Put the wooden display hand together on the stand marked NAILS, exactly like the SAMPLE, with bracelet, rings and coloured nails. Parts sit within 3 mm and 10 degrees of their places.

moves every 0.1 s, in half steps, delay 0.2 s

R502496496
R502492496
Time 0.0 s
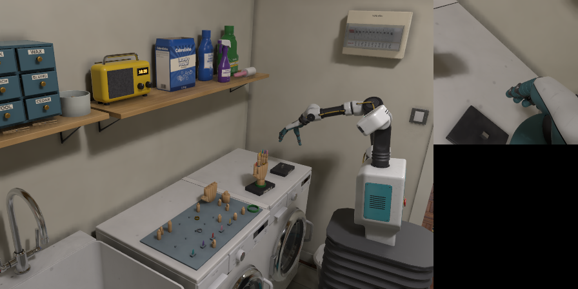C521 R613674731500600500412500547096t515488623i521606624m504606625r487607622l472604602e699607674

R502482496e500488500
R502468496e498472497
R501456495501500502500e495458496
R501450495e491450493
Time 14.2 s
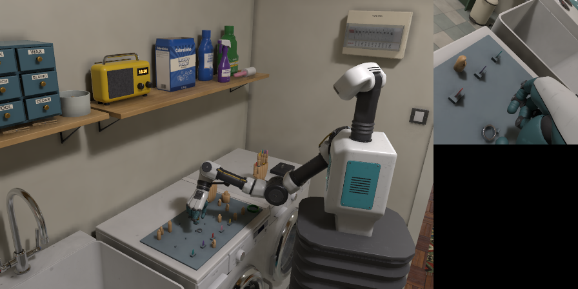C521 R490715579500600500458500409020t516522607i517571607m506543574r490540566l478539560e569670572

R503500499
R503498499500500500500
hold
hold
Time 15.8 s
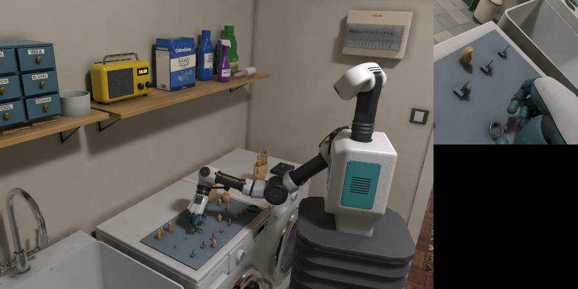C521 R490720579500600500460500408020t516522607i517571607m506543574r490540566l478539560e569669572

R501516498t501506500i500494501
R502506497t501505500i500499500
R502502497t500504499i500497499m500500499r500500499l501500499
Rt501502500i501495500m500501500r500501500l501500500
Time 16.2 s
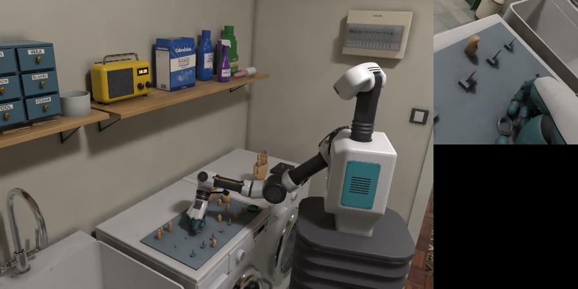C521 R489726580500600500461500408016t517525607i517568608m506543574r490540566l478539560e567668572

R501498498t500501500i500495500r500501500
Rt500502500i500495500m500500501r500500501
Rt500501500i500499500
Rt500501499i500498499m500500499r500500499l500500499
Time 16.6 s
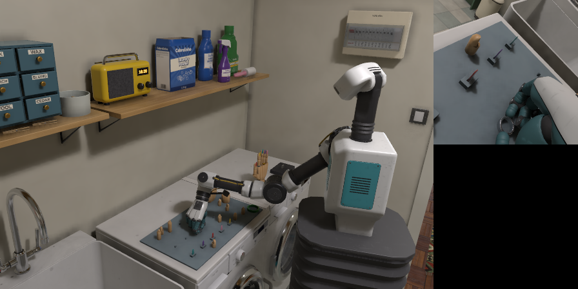C521 R489727579500600500461500408011t517528606i518564608m506544574r490541566l479539560e567668572

Rt500503498i501496498m500500497r500500497l500500497
Rt500504498i501495497m500500497
Rt500505499i501493498m500500497r500500497l501500497
Rt501504499i501494498m500500497r500500497
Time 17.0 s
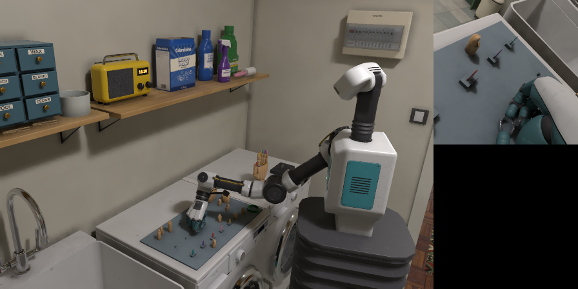C521 R489727579500600500461500408010t517529606i518563607m506544572r490540564l479539558e567668572

R502490497t500502499i500496499m500500497r500500497l501501498
R502480497i501496498m500500497r500500497l500500498
R502462504500504500500m500500497l500500498
R503440514500510500500r500501498l500501498
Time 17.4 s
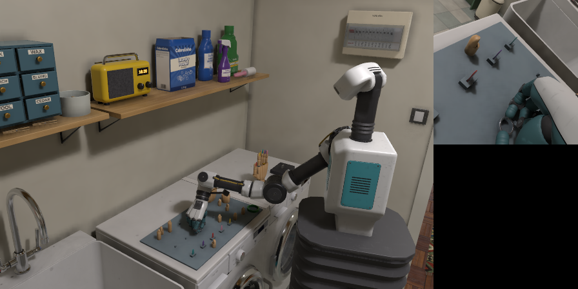C521 R489726579500600500461500408009t518529607i518563608m506544568r490540561l479540555e567668572

R506428528500520500500
R507430543500530500500
R509442556500538500500t500503498i501495498m500501499r499501499
R508452560500542500500t500504498i501494498m500501498l500501499
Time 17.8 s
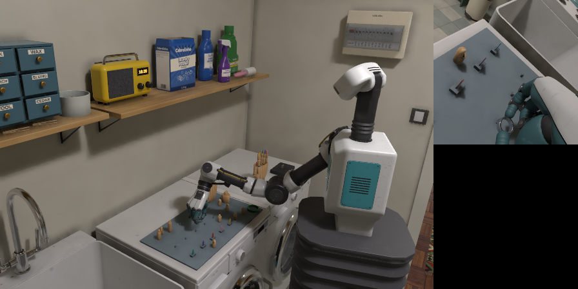C521 R490714584500600500451500413009t518529607i518563608m506544566r490541559l479541553e570670574

R506458564500544500500t500503498i500495498m500501498r500501498
R507464565500544500500i500496498r500501499
R507468565500546500500t500502498
R509470563502546501500m500500501
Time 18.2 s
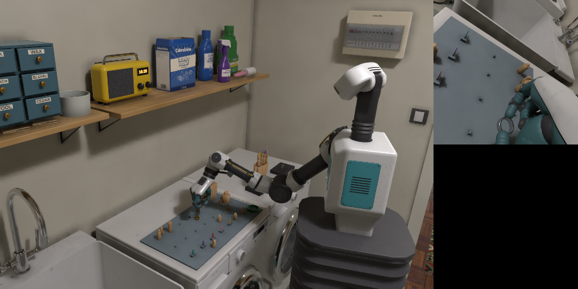C521 R491704599500600500424500435010t518530607i518563608m506545564r490542557l478542552e577672583

R510474564502546501500r500500501l500499501
R509478566500546500500
R508480568500546500500
R508484568501546498500
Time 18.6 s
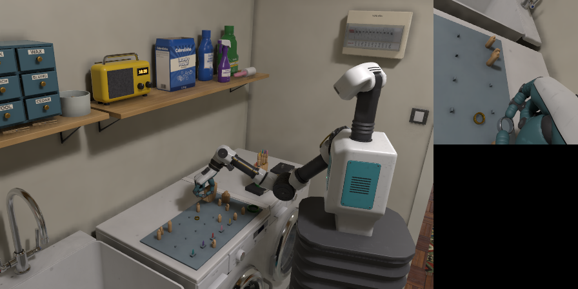C521 R493699612500600500409500460010t518530606i518563608m506545565r490542558l478541552e581673588

R509488566503546499500
R509490566502546501500
R509496566502546501500
R507502565500546500500t499502499
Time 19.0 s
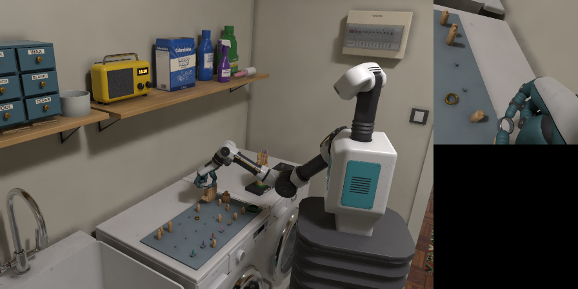C521 R494697626500600500400500492010t518530606i518563608m506545565r490542558l478541553e584672593

R506510552501538498500i501495498
R505520532503524499500t499503498i501494498r500501499l501501499
R503520514502512501500t500504498m500500499
R503512502t500503498r500501498l500501499
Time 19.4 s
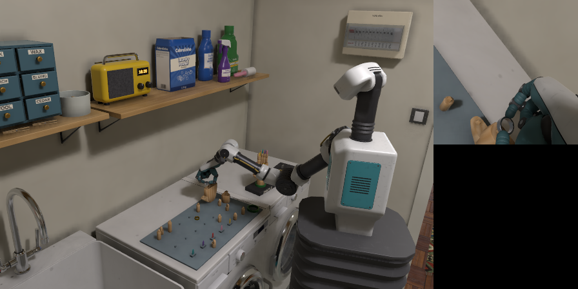C521 R496699639501600500402501522010t518530607i518563608m506545565r490542558l478541553e585671596

Rt500502499i501495498r500500499
R502498497l500499500
Rm500500501r500499501
hold
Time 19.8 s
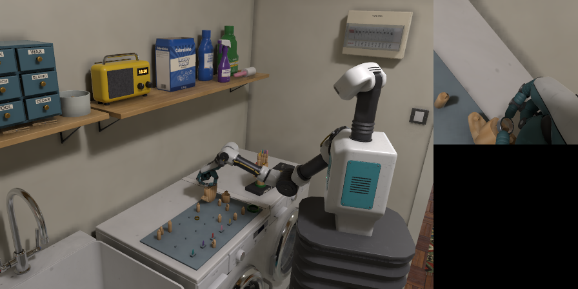C521 R496702640500600500403500525010t518529607i518563608m506545564r490543557l478542552e586672596

hold
R499498497507500497500
R498498496511500495500
R498500496509500497500
R499500497
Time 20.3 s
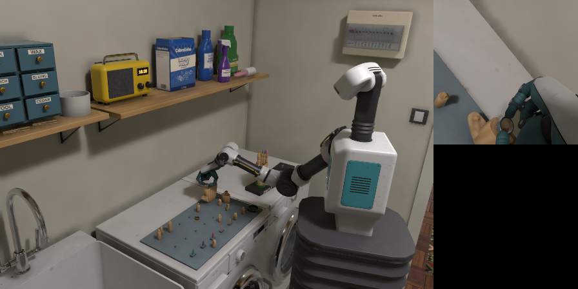C521 R496702640501600501403500525010t518529607i518563608m506545565r490542557l478541552e586672595

R502506497
R504508498
R502510497
R501508498
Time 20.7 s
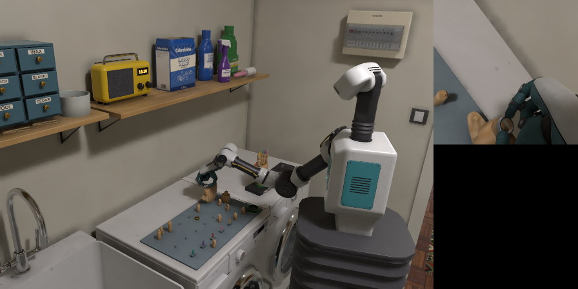C521 R495703640502600506403501525010t518529607i518563608m506545565r490542557l478541552e585672593

hold
hold
hold
R501498498
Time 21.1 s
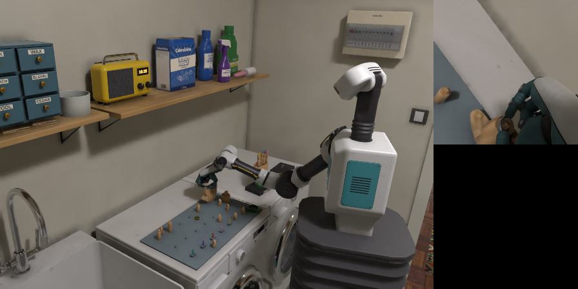C521 R495705640502600506403501525010t518529607i518563608m506545565r490542557l478541552e585673593

Rt500501499i500498499
R501496498t500500501i500499500
Rt500498500i500502500
Rt500495500i500504500
R502496497t499494501i499507500m500499502r500500502l500500502
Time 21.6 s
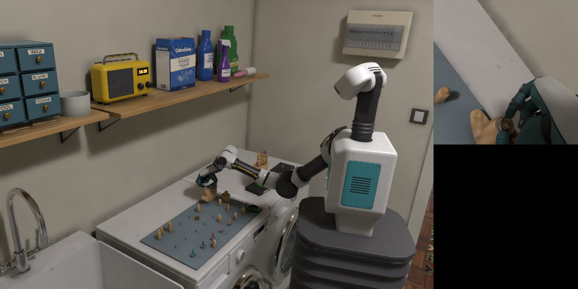C521 R495705640502600505403501525010t518529607i518564608m506545565r490542557l478541552e585673593

Rt499496500i499505500m500499505r500498503
Rt500499499m500499507r500497504l501499505
R502492497t500499499i500501499m500500506r500498504l500499503
R501478496500498500500m500500504r500500502l500500503
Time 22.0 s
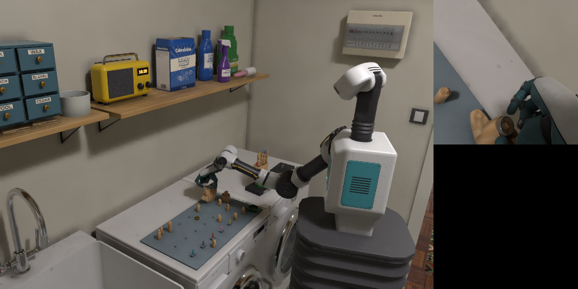C521 R495705640502600505403501525019t517523607i517570608m506544568r490541560l478541554e585673593

R499462490500496500500r500500502l500500502
R492458468499484502500m500500501r500500502
R487470443497470501500
R483486429497460501500r500501502l500500501
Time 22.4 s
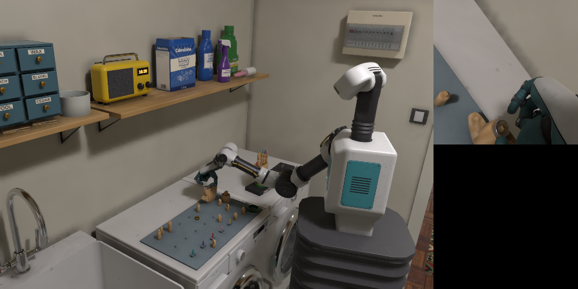C521 R495701639502600505403501523020t517522606i517571607m506544574r490539563l478540558e585672593

R482500426496458499500
R482510426496460499500l501499501
R482518426496460499500
R483528429497460501500
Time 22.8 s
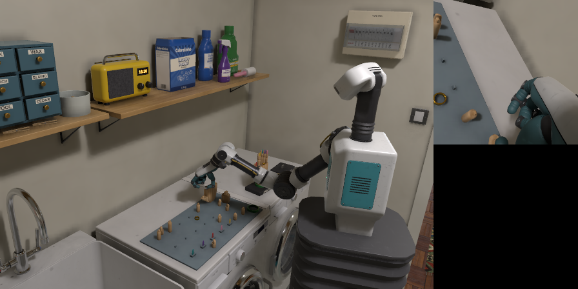C521 R491699625501600503400501495020t517522607i517571607m506544574r490540566l478540559e582672590

R485536432497462501500
R486550438497466501500
R488556446497472501500
R493552464497482501500
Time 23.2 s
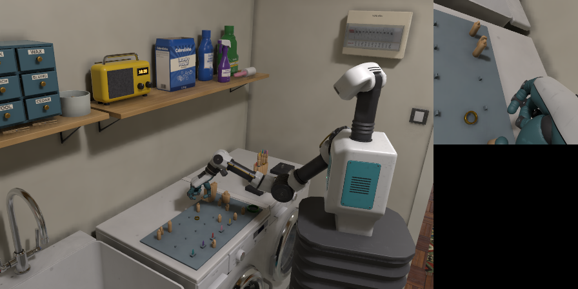C521 R487706610500600501406501467020t517522607i517571607m506544574r490540566l479539560e579673585

R498540484498492499500
R502522494500498500500
R502508497
R502500497
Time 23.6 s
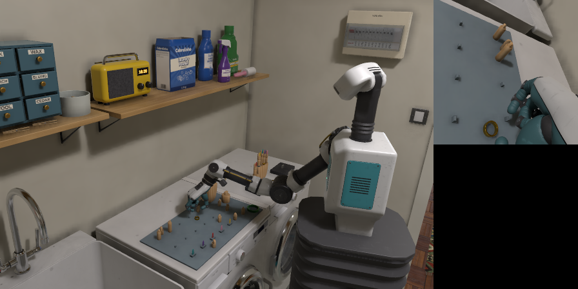C521 R486717604501600500410501456020t517522607i517571607m506544574r490540566l479539560e576673581

hold
hold
R501506498500498500500
R499516497
R499526497500498500500
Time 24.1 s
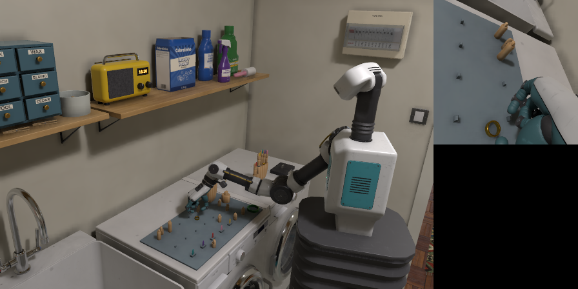C521 R486718604500600500410500456020t517522607i517571607m506544574r490540566l479539560e577673581

R499532497
R501528498
R501516498t501506500i501494500
R501506498t500505500i500499500
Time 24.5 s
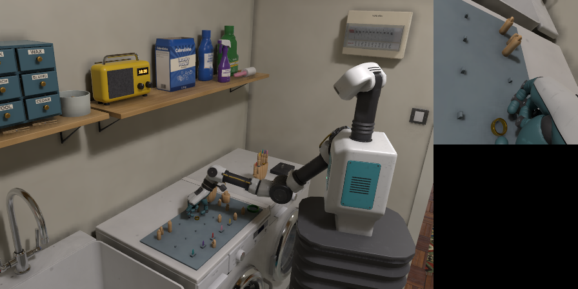C521 R486724604500600500411500455020t517522607i517571607m506544574r490540566l479539560e576673581

R502502497t500504499i500497499m500500499r500500499l500500499
Rt500505500i500495500m500500501r499500500l499500500
Rt500501500i500496501m500500501l500500501
Rt500501500i500496501r500500501l500500501
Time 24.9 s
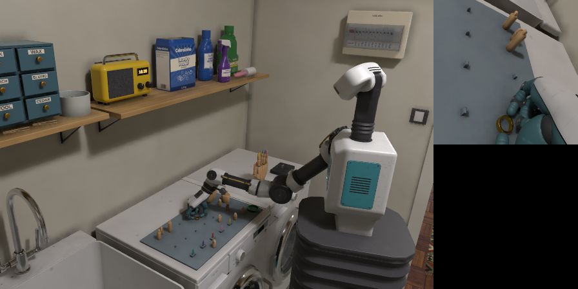C521 R485727604500600500411500455014t517527606i517568607m506544574r490540566l479539559e576672580

Rt500498499i500499499
Rt500502499i501496498m500500498r500501498l500500498
Rt500506498i501494497m500500497r500500497l501500497
Rt501507498m500500497r500500497
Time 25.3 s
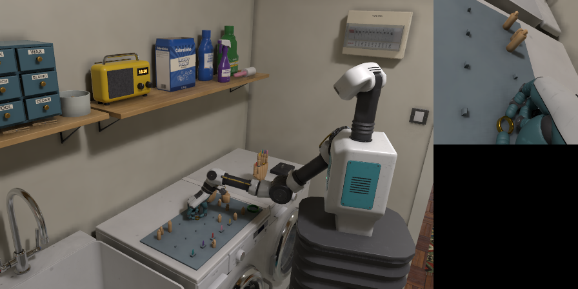C521 R485727604500600500411500455011t517528606i518564608m506544574r490540566l479539560e576673580

Rt501508497i501493497m500500497r500500497l501501497
Rm500500497r500500497
R501492498m500500497r500500497l500500498
R501482498m500500497r500500497l500500498
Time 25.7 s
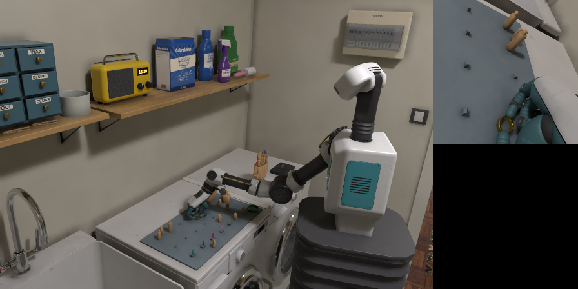C521 R486727604500600500411500455009t517529606i518563607m506544571r490540563l479539557e576673580

R502464501i501492497m500500497l500500498
R506444506500504500500m500500497r500501497l500501498
R511428519500510500500
R517426535500516500500m500501497l500501498
